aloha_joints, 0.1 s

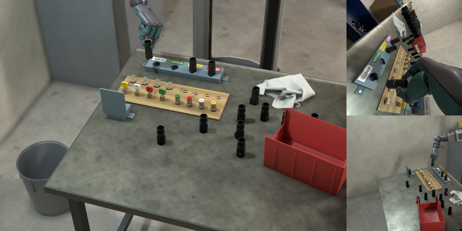R joints 28 79 51 44 -72 -122, 602 -157 121, 39 -10 -91, 27 96 1, 4, tips 17 29 122, 15 64 122, 7 33 70, -8 28 64, -17 31 56. Torso joints 676. Base. Camera 2100 451 1192, -71 -25 -66, -31 95 -3
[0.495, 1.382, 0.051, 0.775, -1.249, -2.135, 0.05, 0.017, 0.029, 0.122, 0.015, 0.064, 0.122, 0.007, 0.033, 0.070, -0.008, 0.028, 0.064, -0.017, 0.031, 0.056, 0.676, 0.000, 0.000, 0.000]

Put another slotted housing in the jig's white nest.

[0.494, 1.380, 0.052, 0.774, -1.249, -2.134, 0.00, 0.018, 0.046, 0.116, 0.018, 0.047, 0.118, 0.007, 0.033, 0.069, -0.008, 0.028, 0.063, -0.016, 0.030, 0.057, 0.676, -0.032, 0.010, 0.000]
